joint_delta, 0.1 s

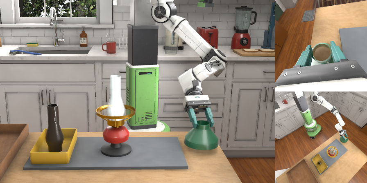R joints -51 52 87 95 -13 -52 131, 967 -47 107, 83 -7 -55, -8 -100 0, 55. Torso joints 493. Camera 2115 -604 575, -93 24 -27, 25 97 1

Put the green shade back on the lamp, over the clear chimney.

R506547479544438462519490
